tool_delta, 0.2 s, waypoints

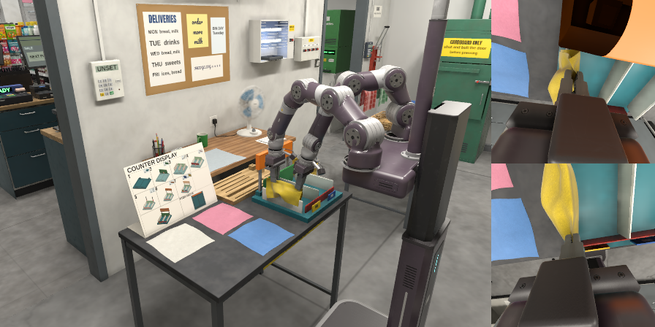R 233 691 1434, -18 97 15, 65 0 76, 2. L 131 695 1523, 0 100 0, 65 0 76, 9. Base. Camera 832, 0 37 93, 100 1 0

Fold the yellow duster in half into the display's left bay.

R496510515499500500498 L500508515500500501498 B500499500
